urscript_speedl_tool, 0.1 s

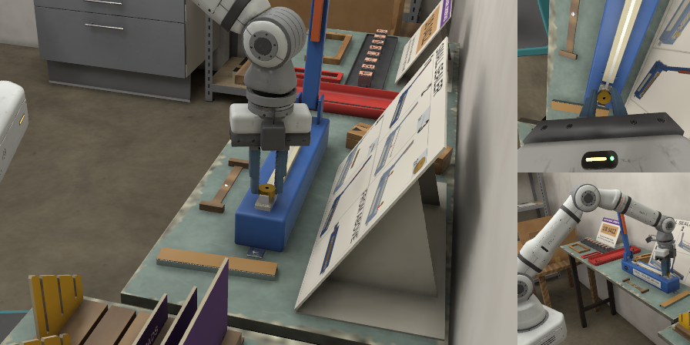R 31 504 902, 0 100 1, 99 0 10, 25. Base. Camera 592, 2 47 88, 100 -4 0

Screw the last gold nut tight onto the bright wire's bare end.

speedl(in_tool([-0.004, 0.013, 0.000, 0.07, 0.00, 2.26]), a=5)
rq_move(210)
set_base([0.000, 0.000, 0.00])
